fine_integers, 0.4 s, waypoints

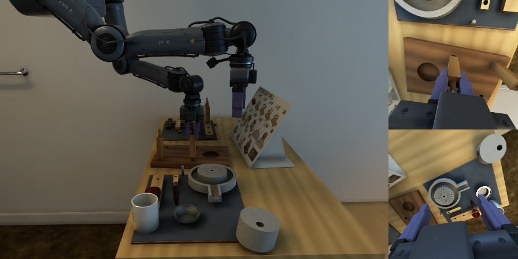R 631 -119 314, 0 0 -100, 0 -100 0, 94. L 431 105 133, 0 0 -100, -99 -15 0, 23. Base. Camera 700 -951 528, -23 92 -32, 97 24 -1
63074,-11934,31373,31413,-1,0,9400,43089,10481,13251,23784,-20516,11,2282,0,0,0

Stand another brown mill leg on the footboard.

63119,-11931,31400,31413,-2,1,9400,43136,10446,12346,23743,-20522,-100,0,-34,16,4
